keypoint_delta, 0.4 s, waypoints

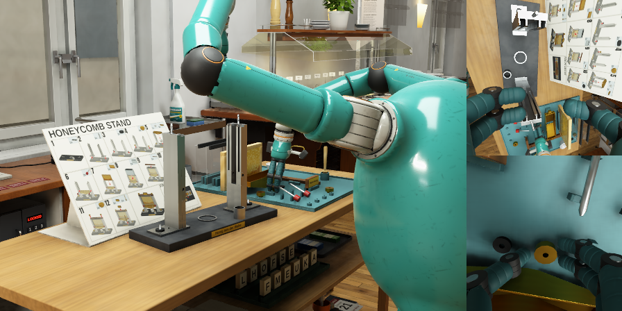R 134 455 1836, -14 99 5, -29 1 -96, 32, tips 0 -25 146, 12 24 146, -12 24 146. L -71 115 1469, -19 95 25, -70 -31 65, 38, tips 0 28 129, 12 -27 131, -12 -27 131. Base. Camera 480, 0 19 98, 100 0 0

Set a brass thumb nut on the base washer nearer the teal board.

R500500500499499496501499504t500504500i500497500m500497500 L500500500503501497497498503t500500500i500500500m500500500 B500500500
